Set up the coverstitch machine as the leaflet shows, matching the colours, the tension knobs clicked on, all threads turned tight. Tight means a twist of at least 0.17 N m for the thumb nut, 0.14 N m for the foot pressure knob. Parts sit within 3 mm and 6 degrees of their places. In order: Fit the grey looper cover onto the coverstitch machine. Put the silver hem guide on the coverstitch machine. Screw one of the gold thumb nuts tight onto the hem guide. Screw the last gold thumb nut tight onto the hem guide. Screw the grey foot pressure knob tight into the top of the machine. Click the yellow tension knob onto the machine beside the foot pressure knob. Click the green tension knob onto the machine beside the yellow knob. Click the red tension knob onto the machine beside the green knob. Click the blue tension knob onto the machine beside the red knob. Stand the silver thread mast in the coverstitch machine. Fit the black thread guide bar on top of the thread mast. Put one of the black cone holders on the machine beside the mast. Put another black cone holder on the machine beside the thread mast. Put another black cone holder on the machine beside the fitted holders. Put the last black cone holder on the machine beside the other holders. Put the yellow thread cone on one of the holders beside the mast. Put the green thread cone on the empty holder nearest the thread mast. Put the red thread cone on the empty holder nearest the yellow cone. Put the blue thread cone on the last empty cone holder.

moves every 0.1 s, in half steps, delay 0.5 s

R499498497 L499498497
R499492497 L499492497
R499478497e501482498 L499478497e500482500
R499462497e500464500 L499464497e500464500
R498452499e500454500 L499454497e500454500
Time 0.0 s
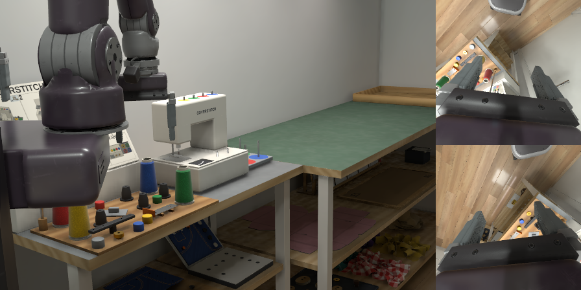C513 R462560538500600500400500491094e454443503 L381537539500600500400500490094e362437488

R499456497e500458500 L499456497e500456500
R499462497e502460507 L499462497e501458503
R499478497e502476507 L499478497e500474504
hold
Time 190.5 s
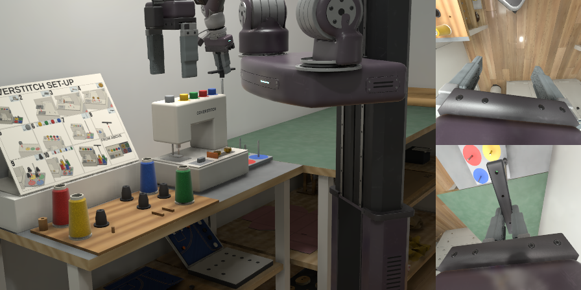C513 R504551771515597519421500562017e511465700 L478525523500600500563500422094e529424536

R501508496
R501508498
R501510498
R499510497
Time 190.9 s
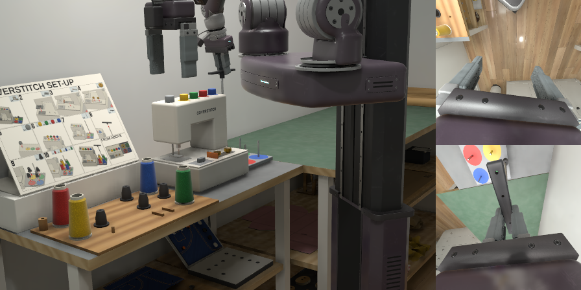C513 R504553772515597518421501561017e511466701 L478525524500600500563500422094e529424536

R499510497
R501510498
R501508498
R501508498
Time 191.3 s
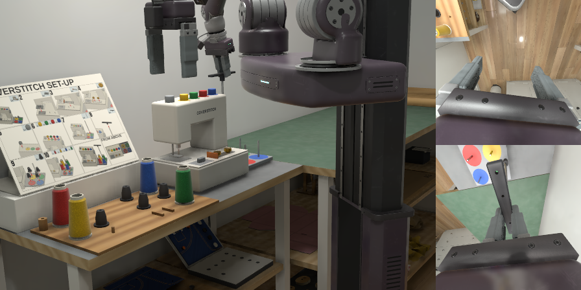C513 R504555771515597519421501561017e511467701 L478525524500600500563500422094e529424536

hold
R501498498
hold
hold
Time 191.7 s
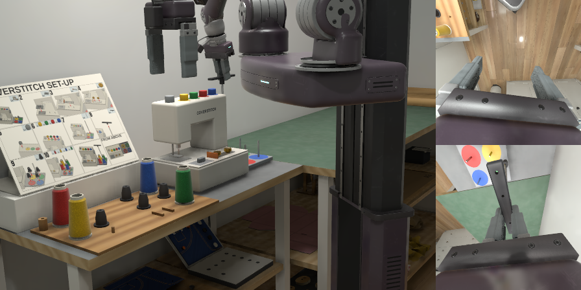C513 R503557772515597519421500561017e511469702 L478525523500600500563500422094e529424536

hold
hold
hold
hold
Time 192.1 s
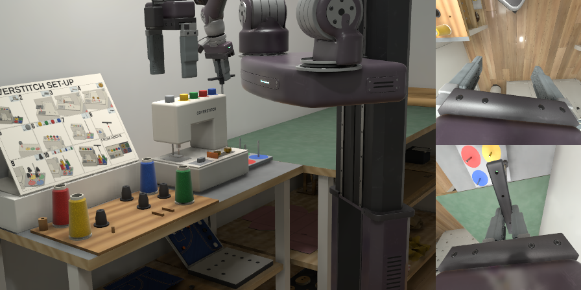C513 R503557772515597519421500561017e511469702 L478526524500600500563500422094e529424536

R503498499500500500513
hold
hold
hold
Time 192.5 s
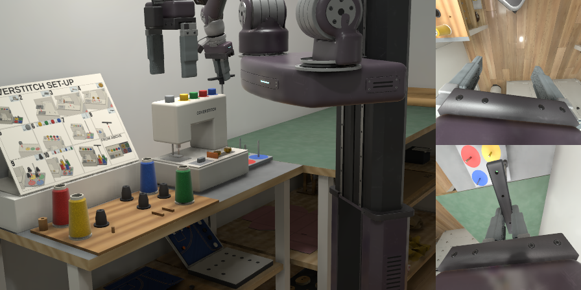C513 R503557771515597519421501561017e511469702 L478525523500600500563500422094e529424536

hold
hold
hold
hold
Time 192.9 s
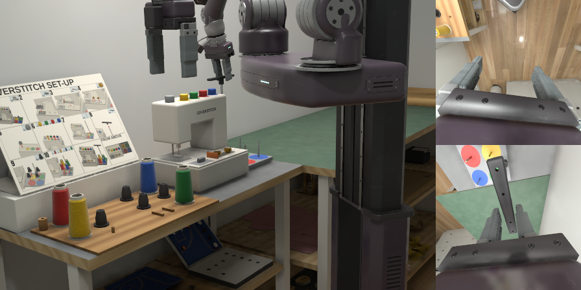C513 R503557772515597518421501561030e511469702 L478525524500600500563500422094e529424536

hold
hold
hold
hold
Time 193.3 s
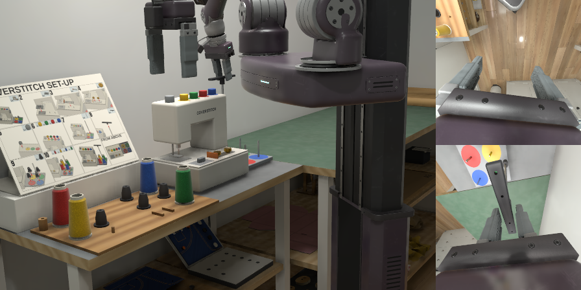C513 R503557772515597518421501561030e511469702 L478525524500600500563500422094e529424536

hold
hold
hold
hold
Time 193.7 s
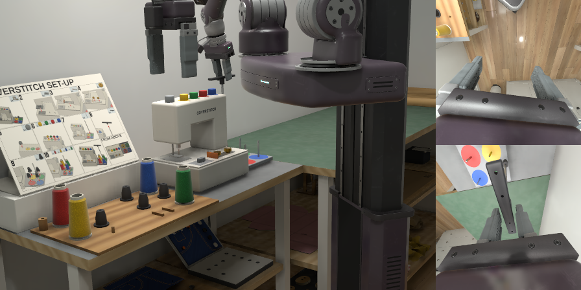C513 R503557772515597518421501561030e511469702 L478525524500600500563500422094e529424536

hold
hold
R501478496
R500460494
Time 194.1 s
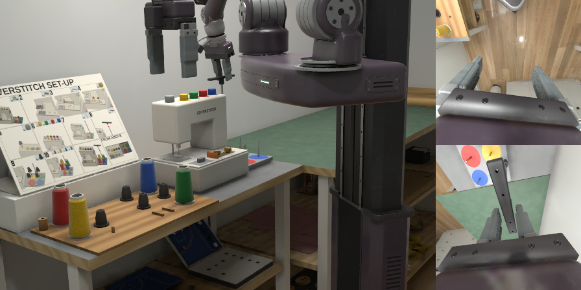C513 R503557772515597518421501561030e511469702 L478525524500600500563500422094e529424536

R492456482
R484466464500498500511
R470478439500496500500
R460486420499494502500
R452494409497492501500
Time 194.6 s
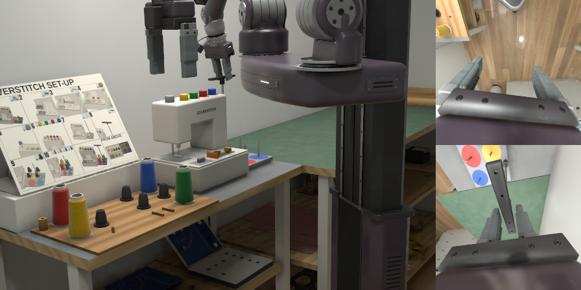C513 R503555771515597519421501561030e511466701 L478525524500600500563500422094e529424536

R450498401497490501500
R449504399497488501500
R449506399497488501500
R449508399497488501500
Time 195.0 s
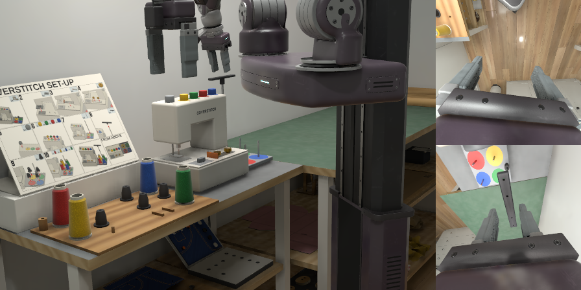C513 R497549760514597519419500559041e509457693 L478525524500600500563500422094e529424536

R451508400497490503500
R449510399497490503500
R448508401497488501500
R450508401496488500500
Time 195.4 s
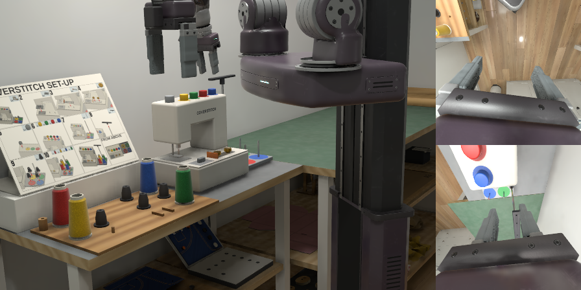C513 R488549742513597520415500553041e504449681 L478525523500600500563500422094e529424536

R451510400495488502500
R451512400495490502500
R449514399495490502500
R450520401494488504500
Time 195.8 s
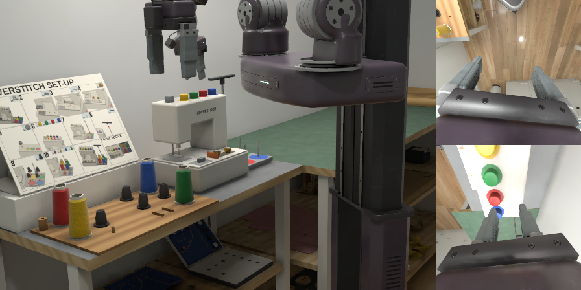C513 R477551722510597520411500546041e499445670 L478525524500600500563500422094e529424536

R453528400492488503500
R454538403490488503500
R457546406490488503500
R461552408492488505500
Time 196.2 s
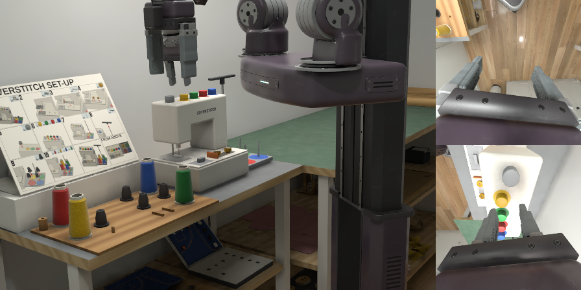C513 R464554698508598519407500538041e494443661 L478526523500600500563500422094e529424536

R462554408492490503500
R462556410492490503500
R462558410494488504500
R464556411495488502500
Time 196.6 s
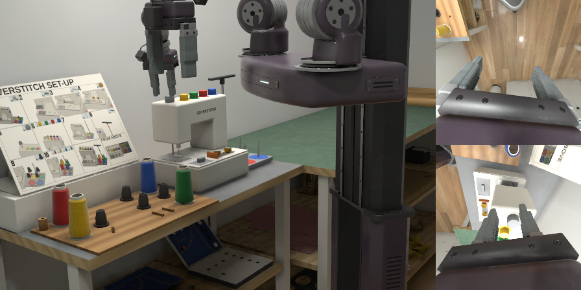C513 R456560681506599515405501531041e486447654 L478526523500600500563500422094e530424536

R464556411495488502500
R464556411495488502500
R463556413497490501500
R461558412499490502500
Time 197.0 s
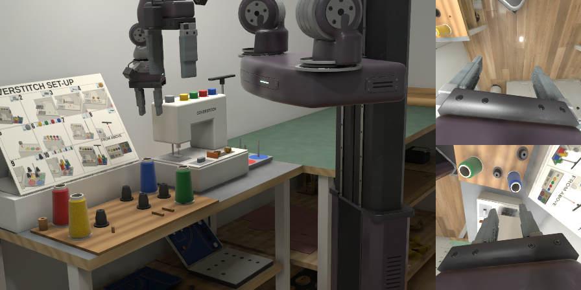C513 R447572662503599511403500523041e477455646 L478526523500600500563500422094e530424536

R461558412499488502500
R462558410497488501500
R463558413499488502500
R462560415503488503500
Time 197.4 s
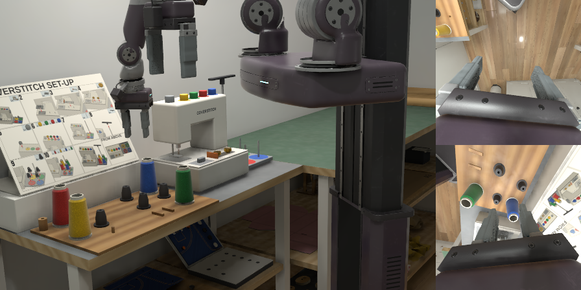C513 R439584643502600509401500514041e468466635 L478526523500600500563500422094e530424536

R463560417506488502500
R467562425506490502500
R470564433504492501500
R479556453
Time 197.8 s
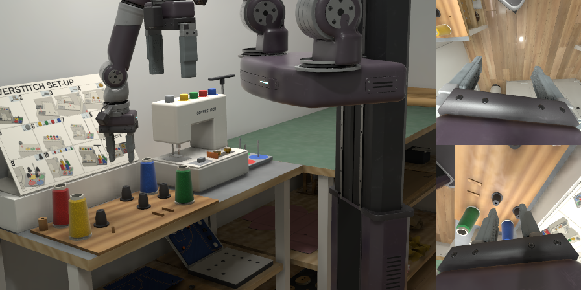C513 R430596625501600510400501506041e462480623 L478526523500600500563500422094e530424536

R489544474499498502500
R495522490
R501506498
hold
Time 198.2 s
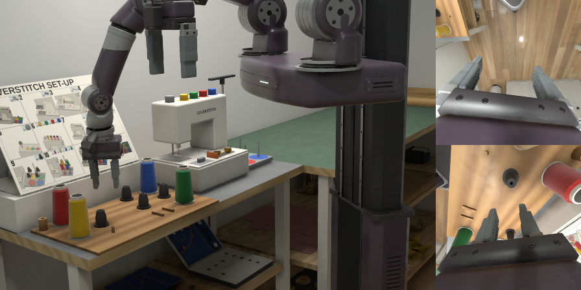C513 R423609609500599514400500499041e459496611 L478526523500600500563500422094e530424536

hold
R502506501
R504516500
R506524500
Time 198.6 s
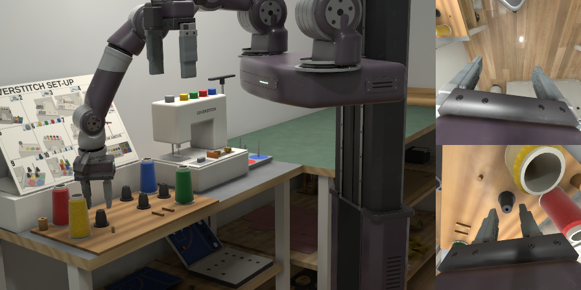C513 R421617603500599514400500497041e459503609 L478526523500600500563500422094e530424536

R506528500
R504528501
R502526501
R502520501
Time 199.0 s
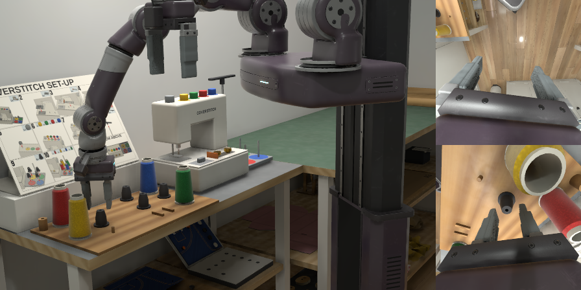C513 R421618604499599514400500497041e459505609 L478526523500600500563500422094e530424536

R500512500
hold
hold
hold
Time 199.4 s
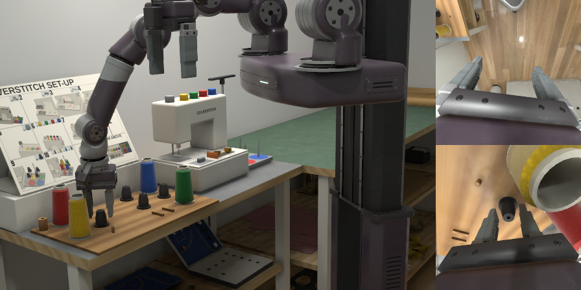C513 R421625604500599514400500497041e459511609 L478526523500600500563500422094e530424536

R504498501500500500460
hold
R502498501
hold
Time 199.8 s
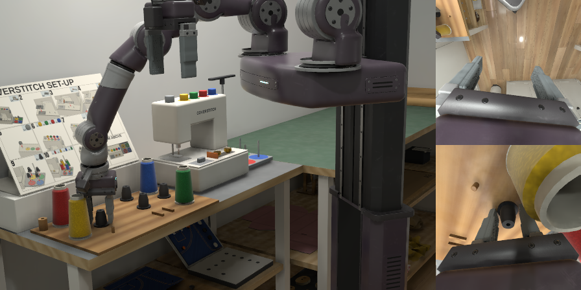C513 R421627603499599514400500497041e460513609 L478526523500600500563500422094e530424536

hold
hold
hold
hold
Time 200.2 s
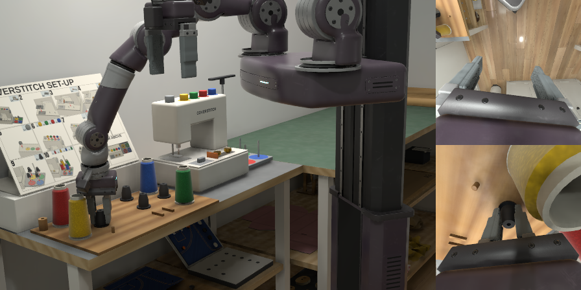C513 R421627604499599514400500497026e460513609 L478526523500600500563500422094e530424536

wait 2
R506480507
R510464512499498502500
R522454526496494500500
R537454542493490497500
R549456557486482497500
R556460566480476497500
R561462575484474496500
R565464583493472497500
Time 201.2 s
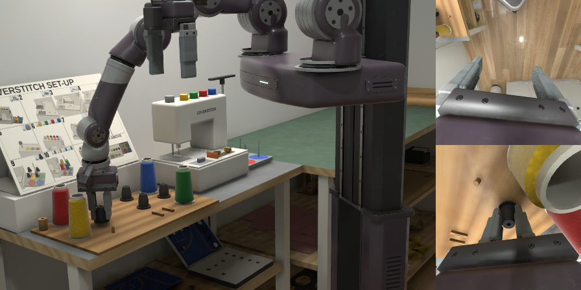C513 R422622605498599513400499496026e460505611 L478526523500600500563500422094e530424536

R568466586496470499500
R569468587499470497500
R568468586501470498500
R569468587503470499500
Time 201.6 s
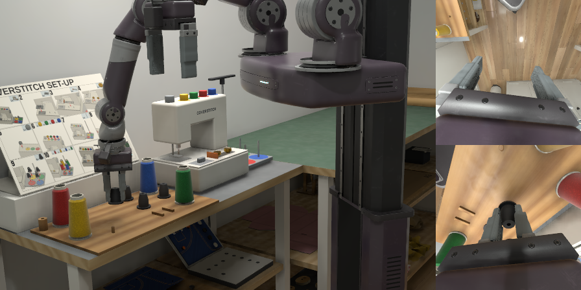C513 R432613617498600502402499482026e460490623 L478526523500600500563500422094e530424536

R572472586503470499500e537468570
R575476583501470498500e553476570 Le500500500
R576480581500470500500e568482567
R579484580500470500500e579488562 Le502502501
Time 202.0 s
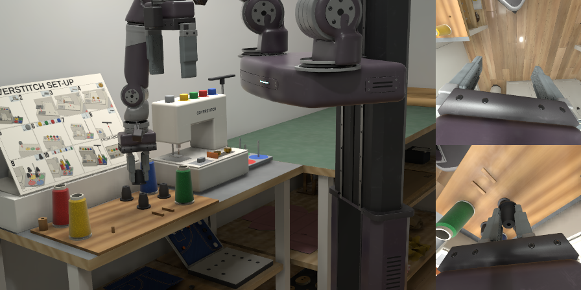C513 R446607635499600499408499461026e464480638 L478526523500600500563500422094e530424536

R582490577498470499500e583494558 Le500500500
R583490579498470499500e584496556 Le498496499
R580494582500470500500e577498555 Le498496499
R579496584500470500500e565500559
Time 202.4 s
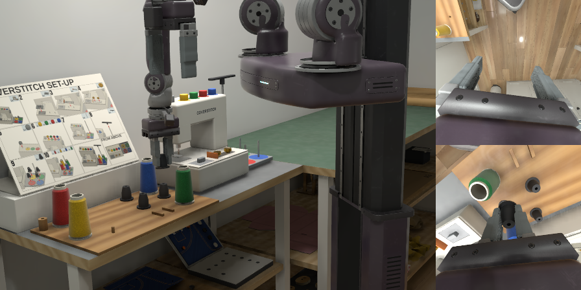C513 R461601653499600500419499442026e475474652 L478525523500600500563500422094e530424536

R577496585501470498500e559500557 Le502500501
R575496589503470499500
R575496589503470499500
R573498588503470499500
